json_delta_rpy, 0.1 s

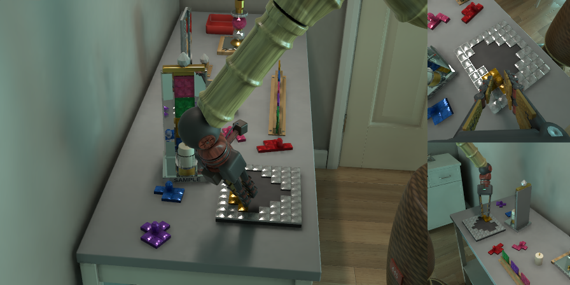R 517 -180 50, -39 -35 -85, -66 75 0, 26. Base. Camera 743 884 871, -13 -84 -54, -99 15 0

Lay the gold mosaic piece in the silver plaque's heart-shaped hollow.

{"arm": {"position": {"x": 0.0, "y": 0.0, "z": 3.6}}}
